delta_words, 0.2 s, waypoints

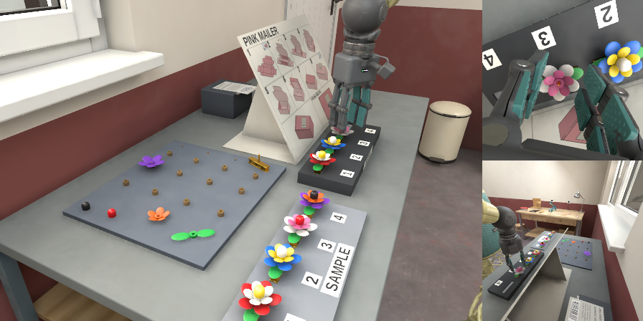R 248 321 798, 0 100 -1, -90 0 -43, 43. Base. Camera 404, 0 48 88, 100 -1 0

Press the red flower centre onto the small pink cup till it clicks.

R left 21 up 19 near 18 cw 2 close 13 B500500500
